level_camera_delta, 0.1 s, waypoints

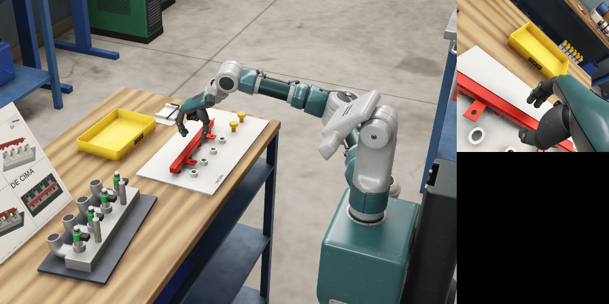R -93 983 1636, 0 100 0, -94 0 35, 42, tips 15 18 125, 24 74 126, 6 75 126, -10 41 66, -21 39 60. Base. Camera 1053, 0 54 84, 100 -1 0

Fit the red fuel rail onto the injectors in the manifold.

R498529496500501500484t500508500i500491500m500490500r500500499l500500500 B500501500
